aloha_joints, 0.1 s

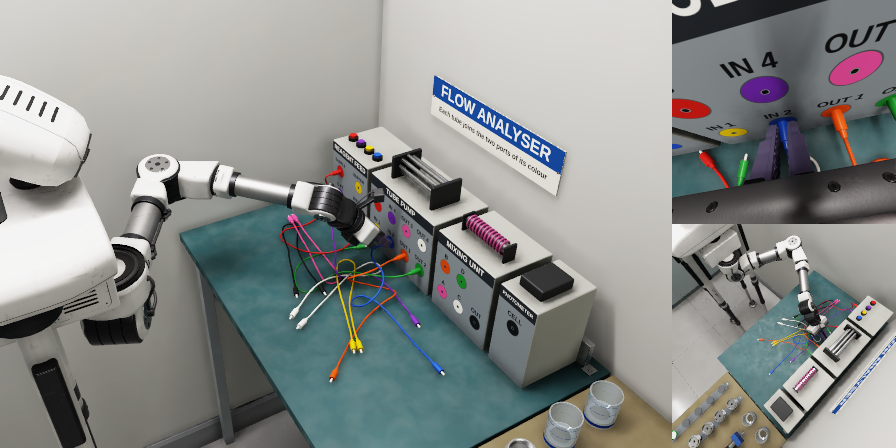R joints -65 99 93 107 118 54 -56, 871 94 67, 70 1 -71, 1 -100 -1, 10. Torso joints 572. Base. Camera 150 -954 1028, 40 71 -58, 87 -49 0
[-1.126, 1.734, 1.629, 1.870, 2.057, 0.946, -0.971, 0.09, 0.572, 0.000, 0.000, 0.000]

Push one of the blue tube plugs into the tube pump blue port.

[-1.129, 1.735, 1.628, 1.874, 2.055, 0.947, -0.971, 0.21, 0.572, 0.000, 0.000, 0.000]
